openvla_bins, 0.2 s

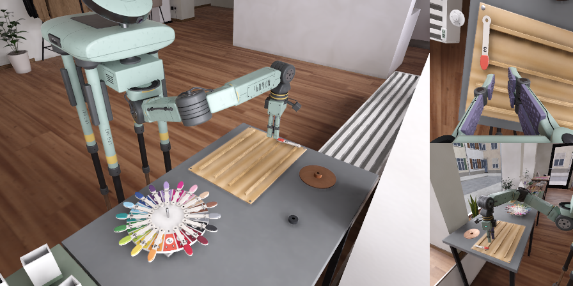R 235 -45 1189, 0 83 55, -43 50 -75, 24. Base. Camera 690, -1 -83 -55

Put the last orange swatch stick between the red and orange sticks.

145 127 143 128 140 136 50 128 128 128
